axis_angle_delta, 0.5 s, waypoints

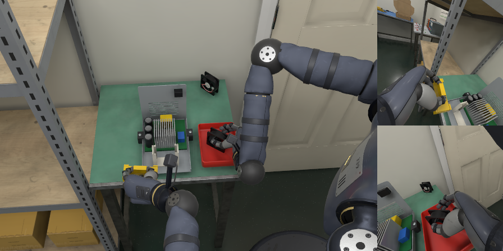R 481 -119 66, 81 -14 -56, -13 -99 6, 39, tips 15 20 125, 23 74 125, 7 74 125, -10 41 64, -22 40 58. L 593 153 157, 44 -68 -58, -84 -55 1, 16, tips 11 -27 124, 15 -71 125, 6 -45 63, -10 -43 56, -22 -42 51. Base. Camera 232 532 981, 30 -55 -78, -87 -49 0

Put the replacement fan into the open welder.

right position: 0.0 -0.1 1.7; rotation: 0.32 0.94 0.08 0.8; gripper: 4.5; thumb: 0.0 -0.3 0.0; index: 0.0 0.3 0.0; middle: 0.0 0.4 0.0; ring: 0.0 0.0 0.0; little: 0.0 0.0 0.1
left position: 0.0 0.0 0.0; rotation: 0.50 -0.82 -0.28 0.5; gripper: 0.1; thumb: 0.8 -4.0 -1.8; index: 0.8 4.6 -2.4; middle: 0.0 0.0 0.0; ring: 0.0 0.0 0.0; little: 0.0 0.0 0.0
base: 0.0 0.0 0.0
